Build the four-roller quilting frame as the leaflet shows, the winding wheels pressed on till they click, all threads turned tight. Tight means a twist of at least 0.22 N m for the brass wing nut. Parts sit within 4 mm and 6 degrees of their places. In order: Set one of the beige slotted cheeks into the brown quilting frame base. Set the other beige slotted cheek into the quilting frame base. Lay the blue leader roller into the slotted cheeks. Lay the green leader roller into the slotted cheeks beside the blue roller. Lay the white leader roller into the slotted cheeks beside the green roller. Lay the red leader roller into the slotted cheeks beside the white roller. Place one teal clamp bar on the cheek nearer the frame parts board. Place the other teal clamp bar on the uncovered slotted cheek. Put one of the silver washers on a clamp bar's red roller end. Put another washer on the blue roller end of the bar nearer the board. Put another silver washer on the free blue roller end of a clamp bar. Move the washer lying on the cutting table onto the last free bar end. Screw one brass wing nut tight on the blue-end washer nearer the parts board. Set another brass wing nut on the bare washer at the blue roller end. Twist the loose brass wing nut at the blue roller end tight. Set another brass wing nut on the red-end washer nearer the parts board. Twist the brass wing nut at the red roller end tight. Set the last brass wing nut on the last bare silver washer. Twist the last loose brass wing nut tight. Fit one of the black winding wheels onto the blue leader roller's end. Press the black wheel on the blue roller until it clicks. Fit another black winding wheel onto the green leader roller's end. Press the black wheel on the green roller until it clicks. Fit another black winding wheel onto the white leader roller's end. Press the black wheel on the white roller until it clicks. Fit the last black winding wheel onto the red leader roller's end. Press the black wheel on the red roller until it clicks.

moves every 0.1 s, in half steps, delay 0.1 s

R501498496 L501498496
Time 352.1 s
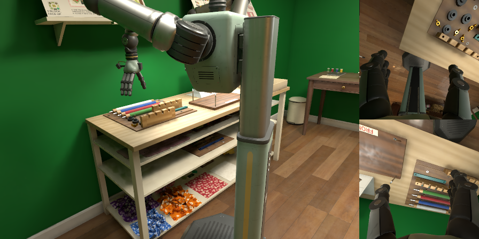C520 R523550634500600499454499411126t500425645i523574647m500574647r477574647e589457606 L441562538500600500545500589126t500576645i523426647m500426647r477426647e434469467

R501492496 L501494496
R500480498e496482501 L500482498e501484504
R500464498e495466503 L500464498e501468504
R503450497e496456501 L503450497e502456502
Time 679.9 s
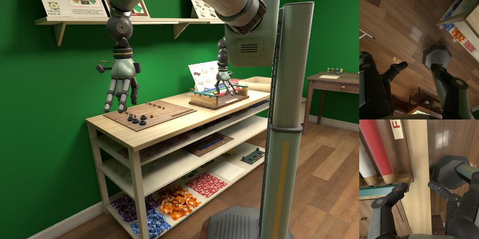C520 R569596634501600501564500423043t500466646i523602629m500527647r477601631e626476631 L456552435500600500526500596050t500535645i523402633m500467647r477401633e497463378

R447500497t500506499
R454500525
R476498542
R503498550t500501500m500499500r500501499
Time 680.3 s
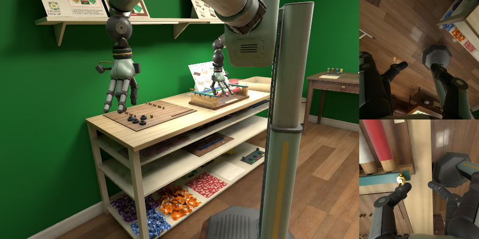C520 R560596632501600501564500423035t500475644i523602629m500527647r477601630e619479635 L456552435500600500526500596050t500535645i523402633m500467647r477401633e497463378

R512498539502520500500t500503501m500496500e509506496
R511500523500546500500t500501501m500495500
R505502507500562500500t500499500m500495500r500502498
R503500505500564500500t500498500m500495500
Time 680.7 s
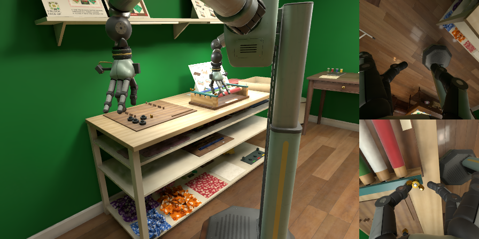C520 R559596639500600500552500415031t500476645i523602629m500524647r477600631e620480635 L455552435500600500526500597050t500535645i523402633m500467647r477401633e497463378

R501500504500566500500m500495500
R503500505500566500500t500505499m500495498r500502498
R503500505500566500500t500515496i500496503m500482493r500499500
R505498505500566500500t500524491i500494505m500470485r500497503
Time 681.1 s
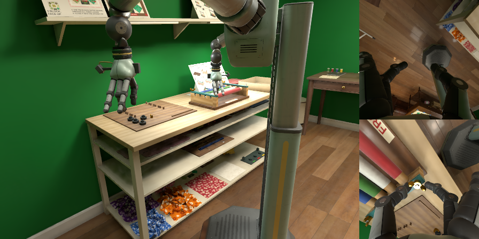C520 R559596640500600500507500400026t500475645i523602629m500519646r477600631e620480635 L455552435500600500526500596050t500535645i523402633m500467647r477401633e497463378

R506498501500566500500t500523491i500494505m500470485r500494504
R504498501500570500500i500494505m500475488r500494504e502508500
R504498499500570500500t500515494i500494505m500479491r500494504
R504498499500572500500t500512496i500493505m500483493r500493504
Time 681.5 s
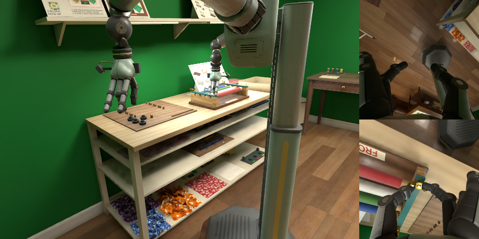C520 R559596641500600500459501409013t500483644i523596634m500513644r477593637e620481635 L456552435500600500526500596050t500535645i523402633m500467647r477401633e497463378

R504498499500572500500t500509497i500493504m500487495r500493504
R504498499500572500500t500507498i500493504m500489496r500493504
R504498499500550500500i500493504m500490497r500493504
R504498499500522500500t500506498i500493504m500492498r500493504
